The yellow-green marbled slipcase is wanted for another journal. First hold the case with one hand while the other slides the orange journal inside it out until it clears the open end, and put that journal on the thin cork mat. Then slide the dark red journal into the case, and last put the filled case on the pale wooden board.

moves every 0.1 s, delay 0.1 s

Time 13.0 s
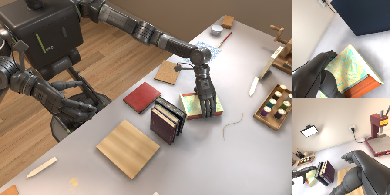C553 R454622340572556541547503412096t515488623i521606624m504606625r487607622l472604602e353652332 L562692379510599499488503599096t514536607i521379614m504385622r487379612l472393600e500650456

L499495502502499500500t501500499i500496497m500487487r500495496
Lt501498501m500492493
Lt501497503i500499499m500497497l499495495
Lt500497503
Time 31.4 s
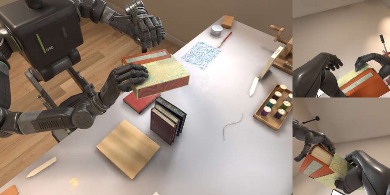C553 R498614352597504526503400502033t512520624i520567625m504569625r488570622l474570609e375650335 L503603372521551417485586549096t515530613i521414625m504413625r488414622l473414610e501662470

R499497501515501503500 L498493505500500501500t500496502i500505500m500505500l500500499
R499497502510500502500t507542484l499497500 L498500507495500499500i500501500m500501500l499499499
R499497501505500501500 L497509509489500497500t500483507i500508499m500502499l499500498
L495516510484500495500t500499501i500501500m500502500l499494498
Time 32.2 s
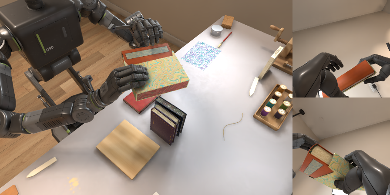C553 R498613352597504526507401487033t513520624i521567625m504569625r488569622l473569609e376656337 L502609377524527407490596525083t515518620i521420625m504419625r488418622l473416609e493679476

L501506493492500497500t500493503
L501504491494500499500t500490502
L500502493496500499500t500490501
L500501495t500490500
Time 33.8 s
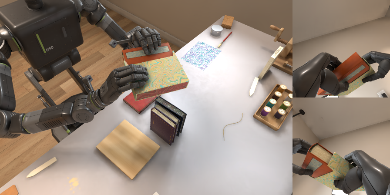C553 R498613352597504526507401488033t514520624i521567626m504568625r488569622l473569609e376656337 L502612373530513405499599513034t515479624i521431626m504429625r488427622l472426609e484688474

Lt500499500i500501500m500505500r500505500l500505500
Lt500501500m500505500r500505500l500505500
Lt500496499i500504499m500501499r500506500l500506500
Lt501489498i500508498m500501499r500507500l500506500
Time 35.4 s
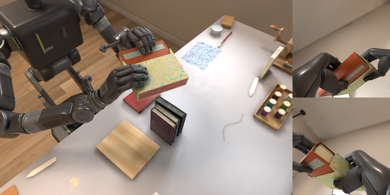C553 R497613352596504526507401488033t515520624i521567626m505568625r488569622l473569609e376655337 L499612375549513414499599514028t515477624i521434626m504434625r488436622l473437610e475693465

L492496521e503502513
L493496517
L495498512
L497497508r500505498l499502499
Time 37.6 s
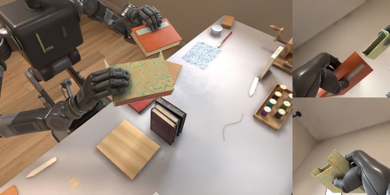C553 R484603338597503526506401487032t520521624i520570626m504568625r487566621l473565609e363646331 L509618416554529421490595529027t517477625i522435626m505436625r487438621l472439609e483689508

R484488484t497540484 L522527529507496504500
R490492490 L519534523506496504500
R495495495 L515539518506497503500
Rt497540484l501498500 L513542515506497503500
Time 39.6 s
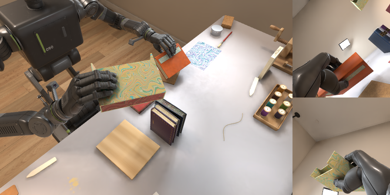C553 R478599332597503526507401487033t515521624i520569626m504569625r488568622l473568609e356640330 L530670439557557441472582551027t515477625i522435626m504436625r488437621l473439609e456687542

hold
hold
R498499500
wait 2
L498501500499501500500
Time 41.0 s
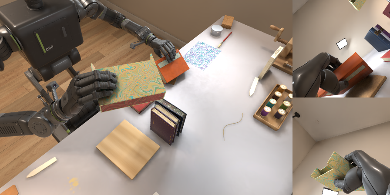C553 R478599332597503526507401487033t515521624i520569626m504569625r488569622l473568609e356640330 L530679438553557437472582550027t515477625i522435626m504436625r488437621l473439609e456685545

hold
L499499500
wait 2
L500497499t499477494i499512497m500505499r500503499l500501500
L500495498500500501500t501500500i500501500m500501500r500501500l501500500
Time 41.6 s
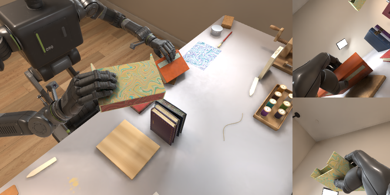C553 R478599332597503526507401487033t515521624i520569626m504569625r488569622l473568609e356640330 L530679438553557437473582551027t515477625i521435626m504436625r488437621l473439609e456685545

L499496499500499503500t500501500i500499500m500499500r500499500l500499500
L497497502499499504500t500500499i500498500m500498500r500498500l500498500
L496500505499499505500t500500499i500497500m500497500r500497500l499497500
L495501507499499505500i500497500m500497500r500496500l500497500
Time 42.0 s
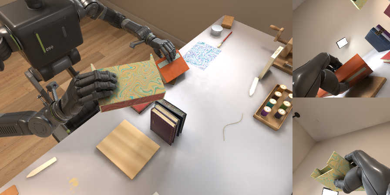C553 R478599332597503526507401487033t515521624i520569626m504569625r488569622l473568609e356640330 L529678438551559437468581550034t515483625i521433626m504434625r488435621l473437609e456685545

R498498500i500479494l500497500 L495502508499499505500t500502500i500492500m500492500r500491500l500489500
L495503508t500505499i500488499m500487500r500486500l499485501
L494505508500500502500t499511499i500485499m500483500r500484500l499480500
L493507508m500489500r500488500l500486500
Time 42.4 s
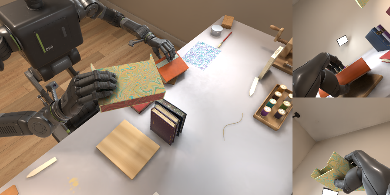C553 R478599332597503526507401487033t515521624i520569626m504569625r488569622l472569609e356640330 L528681441548561437464579549056t515491624i521420625m504420625r488421622l472420610e453684547

L493507508500500501500t499505500
L492506508
L491504509t500498500
L490503510t500495500
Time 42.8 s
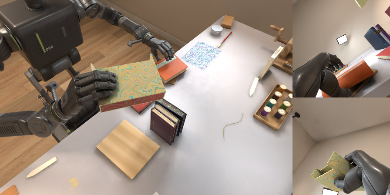C553 R478599332597503526507401487033t514521624i520569626m504569625r488569622l472569609e356640330 L525683445548561437463579549068t514498624i521415625m504415625r488415622l472412609e449682550

L490500511t500494500
L491495511
L493487509
L494479506
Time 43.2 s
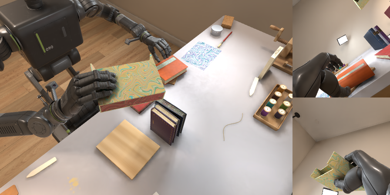C553 R478599332597503526507401487033t514521624i520569626m504569625r488569622l472569609e356640330 L522683449548561437463579549062t515492624i521415625m504415625r488415622l472412609e446680553

L496474503
L498473501
L499479500
L499485500
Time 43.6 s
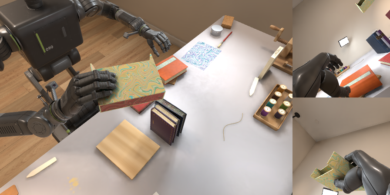C553 R477599332597503526507401487033t514521624i520569626m504569625r488569622l472569609e356640330 L521673450548561437463579549062t515492624i521415625m504415625r488414622l472412609e447676556

L499492500
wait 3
Rt499540485
hold
L500499500
hold
L500499500
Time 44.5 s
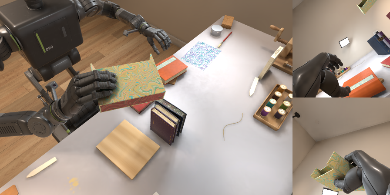C553 R478599332597503526507401487033t515521624i520569626m504569625r488569622l472569609e356640330 L521671450548561437463579549062t515492624i521415625m504415625r488414622l472412609e447676556

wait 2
R498496501 L499496500
R497488502500500499500e501497503 L499489501e500492501
R497477502e502489506 L499479501e500484501
R497470501e502480508 L498472501499500499500e501478501
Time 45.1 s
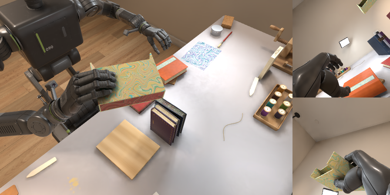C553 R477597333597503526506401487033t515521624i520569626m504569625r488569622l472569609e356640330 L521670450548561437463579549062t515492624i521415625m504415625r488414622l472412609e448675556

R498470500e503477507 L498470500e502478500
R500474499e502477506 L499473500500500500500e502479500
R501477499e502478506 L500476499e502479500
R501483498e502481506 L500482500e500481500
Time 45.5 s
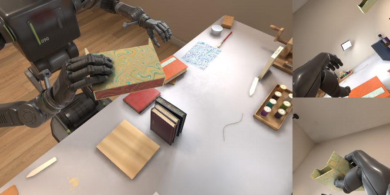C553 R477585333597502526506401487033t515521624i520569626m504569625r488569622l472569609e357631333 L521658450548560437464580548062t515492624i521415625m504415625r488414622l472412609e448666556

R500488498e501486506 L500488499e498483499
R500497498e501495504 L500496500501500501500e498492499
Le500498499
hold
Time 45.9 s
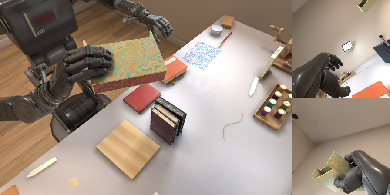C553 R477581332597502526506401487033t515521624i520569626m504569625r488569622l472569609e358626335 L521654450548562437463579549062t515492624i521415625m504415625r488414622l472412609e448660556

L499497499
R499497500500500500500
Lt500501500i500499500m500498500r500498500l500498500
L497500495501500501500t500507500i500493500m500493500r500493500l500493498
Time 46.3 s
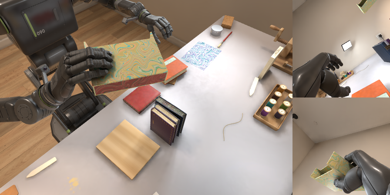C553 R478581332597503526506401487033t515521624i520569626m504569625r488569622l472569609e358626335 L521654450548562437463579549062t515492624i521415625m504415625r488414622l472412609e448660556

L495502490502499502500t500512500i500487500m500487500r500488500l500490496
L491505479506499504500t501516500i500485500m500484500r500485500l500490495
L487507469509498507500t501517497i500484497m500483498r500483498l500490495
L484510460511497510500t500516494i500484494m500483495r500483495l500486492
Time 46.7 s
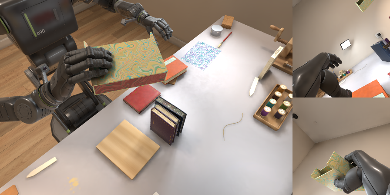C553 R477581332597503526506401487033t514521624i520569626m504569625r488569622l472569609e358626335 L519655446546565440460576552087t515504624i522402625m504402626r487402622l473404607e449664552

Rt500541484m500491497l501496499 L481512454513497511500t498513494i500486493m500486494r500488495l499485490
L480514452514497512500t500509495r500491495
L480515452514497512500l499494495
L482517455514497513500m500499499l500496497
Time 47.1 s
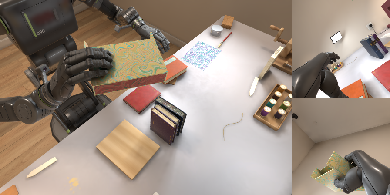C553 R477581332597503525506401487033t515521624i520569626m504569625r488569622l473568609e358626335 L512661430539580454449560562096t514522618i522384618m504384620r487384616l472390598e460674533

L483519457514497513500
L483521460514497513500l499497497
L484522461514498513500
L484522462514498513500
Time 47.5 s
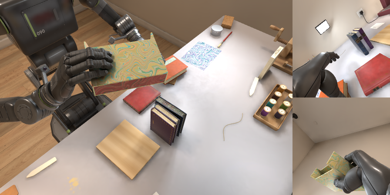C553 R478582332597503525506401487033t515521624i520569626m504569625r488569622l473568609e358626335 L504669413526593473437537568096t515523617i522383618m504383619r487382615l472387596e470679507

L485522463514497513500
L486520466512497512500
R499498502 L488518470511498510500
L492513479508499508500
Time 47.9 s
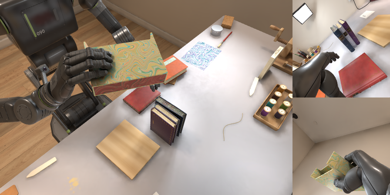C553 R477582332597503525506401487033t515521624i520569626m504569625r488569622l473568609e358626335 L497679399510599493431512571096t515523617i522383618m504383619r487382615l472388597e471679485

L495508487505499505500
L497503495
hold
hold
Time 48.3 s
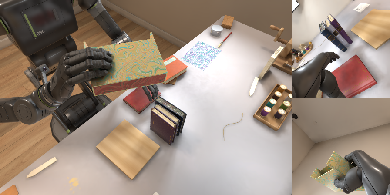C553 R477581332597503526506401487033t515521624i520569626m504569625r488569622l473568609e358626335 L494683393502600501429500571096t515523617i522383618m504383619r487382615l472388597e470677476

L500499501
hold
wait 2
R500498502 L500499502
R501498503
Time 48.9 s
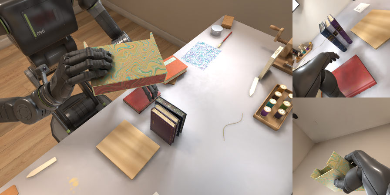C553 R477581332597503526506401487033t515521624i520569626m504569625r488569622l473568609e358626335 L494683393502600501429501571096t515523617i522383618m504383619r487382615l472388597e470677476

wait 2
R499499501 L500499501
hold
L500500501
L500503501500500501500
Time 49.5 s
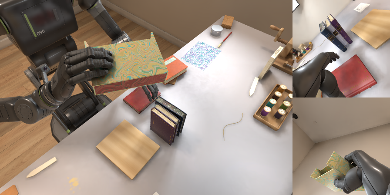C553 R478581332597503526506401487033t515521624i520569626m504569625r488569622l473568609e358626335 L494683393502600501429501571096t515523617i522383618m504383619r487382615l472388597e470677476

L500509502
L500515502
Rt501541484r500495498l500497500 L500518502
L500519502
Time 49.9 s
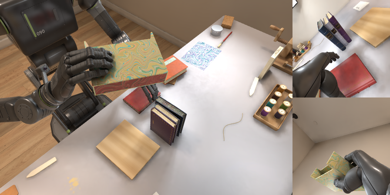C553 R478581332597503526506401487033t515521624i520569626m504569625r488569622l473568609e358626335 L494686393501600501429500571096t515523617i522383618m504383619r487382615l472388597e469678477

L500516501
L500511501
L499506501
hold
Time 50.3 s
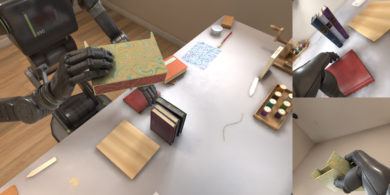C553 R478581332597503526506401487033t515521624i520569626m504569625r487569621l472568609e358626335 L494693394501600501429500571096t515523617i522383618m504383619r487382615l472388596e467680480

hold
hold
L500499501500501500500t500496503i499506504m500505504r500505503l500511507
hold
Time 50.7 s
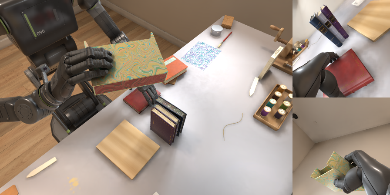C553 R478581332597503526506401487033t515521624i520569626m504569625r487569621l472568609e358626335 L494694394501600501429500571096t515523617i522383618m504383619r487382615l472388597e467681480

Lt500496502i500507504m500506503r500505503l500508505
Lt500497501i500502501m500507503r500504503l499503502
L499499501i500501500m500506503r500504503l499505502
Lt500496503m500505502r500505503l500505502
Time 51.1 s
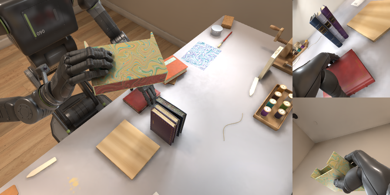C553 R478581332597503526506401487033t515521624i520569626m504569625r487569621l472568609e358626335 L495694394501600501430500571096t515518620i521387621m504392624r487389620l472403606e467681481

Lm500505501r500506502l500502501
Lt500495503m500500499r500506501l500503501
Lt500493502m500499500r500501500l500508502
Lt500491503i500504502m500503501r500502501l500492496
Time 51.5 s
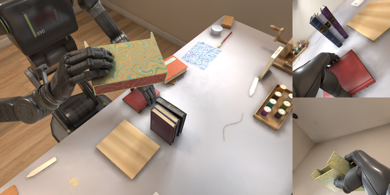C553 R478581332597503526506401487033t515521624i520569626m504569625r487569621l472568609e358626335 L494694394501600501430500571096t515515622i521388621m504393624r487393621l472409608e467680480

Lt500475505i500512504m500509502r500505501
Ri500480493r500496499l500496499 L499500502500499500500t501459504i499520505m500513501r500505501
L498500504t501455503i499521505m500514501r501506502
L495500508t501455503i499521505m500514501r501509502
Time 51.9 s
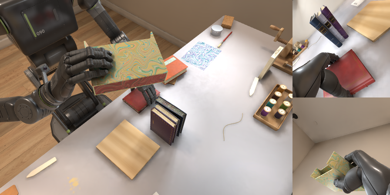C553 R478581332597503526506401487033t515521624i521569626m504569625r487569621l472568609e358626335 L494694394501600502429500571096t515511623i521391622m504395625r487392621l472398604e467680480

L492500513t501456502r501507502
L488501519500499500500l500501500
L484501525i500522505r500509502
L483501527500499500500t499457502r500507502
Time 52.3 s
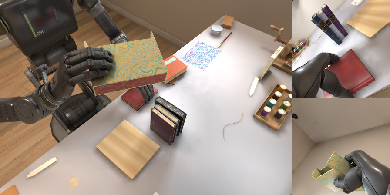C553 R478581332597503526506401487033t515521624i521569626m504569625r487569621l472568609e358626335 L491693399501600501429500570096t516510624i520390622m504395625r487393621l472399604e466682484

L484501525500499500500
L488501520t498457502r501509502
L492501515501499500500r501507502
L495501510
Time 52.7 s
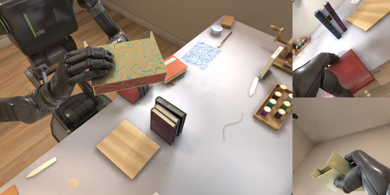C553 R478581332597503526506401487033t515521624i521569626m504569625r487569621l472568609e358626335 L486693407501600501428500569096t516510624i521390622m504395625r487393621l472399603e463684492

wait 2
Lt497457502m501514501r501508502
hold
Lt497468503i500517504m501510501r500506502l500501501
L502502499t499489503i500505502m500504501r500502501l500500501
L504504498t501500500i500499500m500499500r500499500l500499500
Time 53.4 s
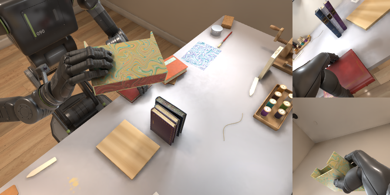C553 R478581332597503526506401487033t515521624i521569626m504569625r487569621l472568609e358626335 L485693409501600502428500569096t516511623i521391622m504395625r487392621l472399604e463684493

Rt499541484i500480494l501496500 Lt501500500i500498499m500498500r500498499l500498499
Lt501499500i500497499m500497500r500497498l500498498
L500500502499499499500t500500499i500497498m500496499r500497498
L498498503497499497500t500505497i500494496m500491496r500494496l500494496
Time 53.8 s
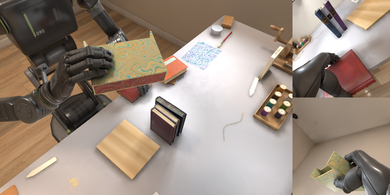C553 R477581332597503526506401487033t515521624i521569626m504569625r487569621l472568609e358626335 L486694408502600502428500569096t516515622i521389621m504395625r487391620l472398603e463684493

L497495504494499493500t499509494i500493494m500489493r500492495l500489493e497501516
L497492505491500490500t499508495i500495497m500491495l500492494e495501522
L497490506488500487500t499504498i500499500m500496498l500495496
L496491506487499486500i500502502
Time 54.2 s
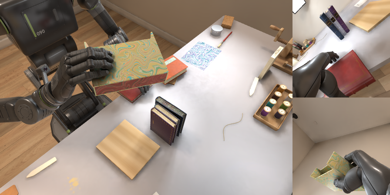C553 R478581332597503526506401487033t515521624i521569626m504569625r487569621l472568609e358626335 L486692409510599494427511568096t516522617i521381616m504383619r487383615l472388597e462685498

L496491506488499487500
L497493505490499489500
L498495504493500492500l500499500
L498496502495500494500
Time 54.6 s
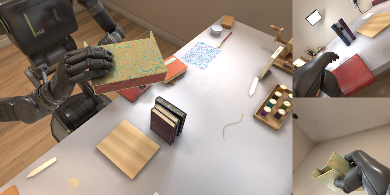C553 R478581332597503526506401487033t515521624i521569626m504569625r487569621l472568609e358626335 L485689410526594478431534563096t515523617i521383618m504383619r487382615l472386595e456686508

hold
hold
hold
L495499505498500498500t500498501i500504502m500503502r500503502l499503502
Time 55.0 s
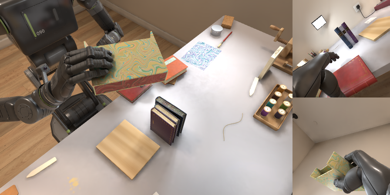C553 R478581332597503526506401487033t515521624i521569626m504569625r487569621l472568609e358626335 L485688411531591474433541562096t515523617i521383618m504383619r487382615l472387596e455686511

L491498508496500496500t500491504i500509505m500509505r500508505l499508506
L488497511493501493500t500488506i500512507m500512506r500512506l500511507
L489496510491501490500i500511505m500512504r500512505l500511506
L488498511488502487500t500494503i500512503m500511502r500511502l500508505e477495532
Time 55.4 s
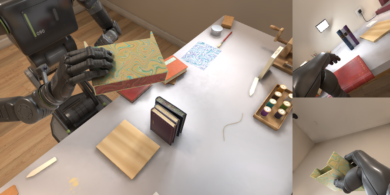C553 R478581332597503526506401487033t515521624i521569626m504569625r487569621l472568609e358626335 L482687414538586466437551558096t515513623i521395624m504395625r487394621l472399604e449686519

L488500510487502486500t500492502i500509501m500511501r500510501l500503502e473494533
L488501511486502485500t500490501i500510500m500512500r500512500l500502501e468494532
L488502511486502484500t500491501i500512500m500512500r500512500l500506502e464494526
L489504510486502484500t500489500i500512500m500512500r500512500l500510503e463495522
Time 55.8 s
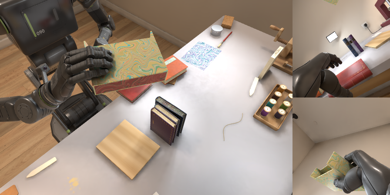C553 R478581332597503526506401487033t515521624i521569626m504569625r487569621l472568609e358626335 L478687417551571452448570549081t515503625i521407625m504408625r487406622l472403606e441684529

L489506509486502485500t500489500i500512500m500512500r500512500e470494516
L491510509486502485500t500490500i500505500m500505500r500505500l500509501e485495511
L492512507485502485500t500490500i500504500m500504500r500505500e504495507
L494514506485502484500t500497500i500503500l500505500
